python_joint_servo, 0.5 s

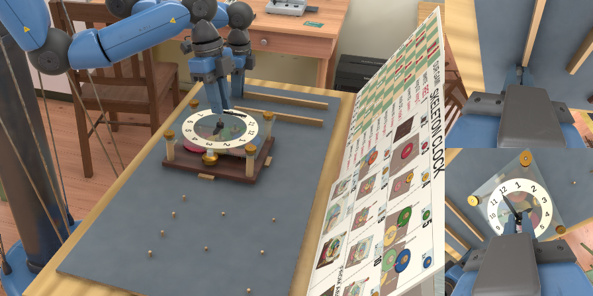R joints -27 15 96 -11 -101 47, 515 -48 145, 23 -9 -97, -39 -92 -1, 16. L joints 8 6 86 1 -92 -8, 464 261 22, 0 0 -100, 0 -100 0, 14. Torso joints 818. Base. Camera 822 -964 685, -26 79 -56, 95 31 0
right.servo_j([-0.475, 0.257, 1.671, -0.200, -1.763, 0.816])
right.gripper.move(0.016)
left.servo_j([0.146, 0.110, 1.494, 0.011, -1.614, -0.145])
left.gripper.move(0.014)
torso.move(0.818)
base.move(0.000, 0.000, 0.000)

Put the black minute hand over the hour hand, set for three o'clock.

right.servo_j([-0.481, 0.256, 1.645, -0.200, -1.736, 0.827])
right.gripper.move(0.000)
left.servo_j([0.147, 0.111, 1.490, 0.011, -1.611, -0.146])
left.gripper.move(0.000)
